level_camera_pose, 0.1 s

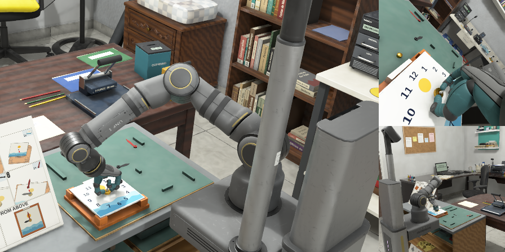R -131 929 1224, 0 100 0, 81 0 59, 7, tips 15 25 90, 15 51 92, 5 37 54. Base. Camera 974, 5 49 87, 99 -10 0
R467732556500600500581500559007t500500500i500500500m500500500 B500500500

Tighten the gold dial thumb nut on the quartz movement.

R467732556500600500582500557000t500502499i501496498m500501499
